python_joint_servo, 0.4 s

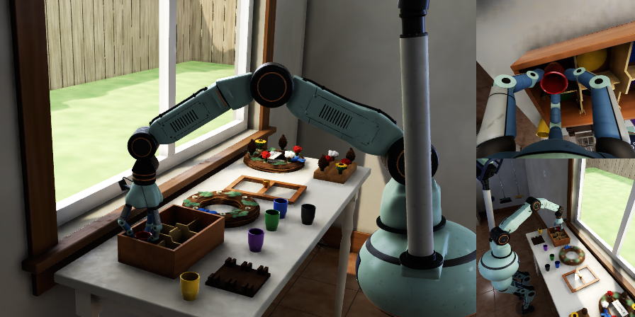R joints -21 50 65 -4 56 161, 576 228 70, 1 0 -100, -75 -66 -1, 38, tips 0 -29 146, 22 11 147, -23 13 146. Torso joints 241. Base. Camera -176 1378 716, 38 -88 -30, -91 -41 4
arm.servo_j([-0.363, 0.880, 1.132, -0.072, 0.969, 2.815])
arm.gripper.move(0.038)
arm.move_thumb(0.000, -0.029, 0.146)
arm.move_index(0.022, 0.011, 0.147)
arm.move_middle(-0.023, 0.013, 0.146)
torso.move(0.241)
base.move(0.000, 0.000, 0.000)

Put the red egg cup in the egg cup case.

arm.servo_j([-0.362, 0.891, 1.135, -0.072, 0.953, 2.816])
arm.gripper.move(0.023)
arm.move_thumb(0.000, -0.019, 0.143)
arm.move_index(0.013, 0.004, 0.143)
arm.move_middle(-0.015, 0.006, 0.142)
